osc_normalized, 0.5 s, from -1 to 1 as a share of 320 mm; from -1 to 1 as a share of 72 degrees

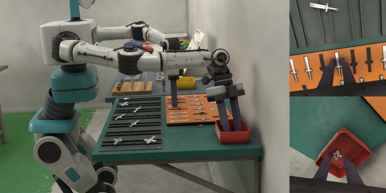R 637 -479 826, 13 -26 -96, 90 44 0, 39. L 480 -81 830, 0 0 -100, 8 100 0, 21. Base. Camera 316 -1655 1291, 2 97 -26, 100 -4 -6

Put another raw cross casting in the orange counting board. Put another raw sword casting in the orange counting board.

[-0.025, 0.000, 0.158, 0.007, -0.002, -0.020, 0.13, -0.157, -0.054, 0.074, 0.004, 0.038, 0.196, 0.62, 0.000, 0.000, 0.000]
